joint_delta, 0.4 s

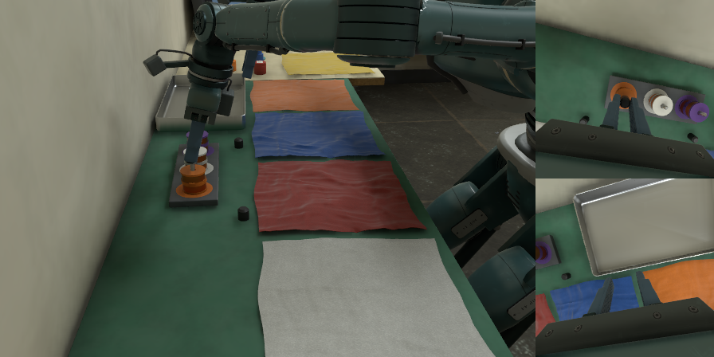R joints 90 62 -84 111 -99 86 -131, 477 -280 113, 25 0 -97, 1 -100 0, 40. L joints 100 24 -105 83 -93 73 -120, 571 102 84, 26 1 -97, 1 -100 -1, 17. Torso joints 268. Base. Camera 476 939 449, -3 -89 -45, -100 4 -1

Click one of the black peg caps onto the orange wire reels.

R500500500499500500500500 L493499497499495494502483 B500500500
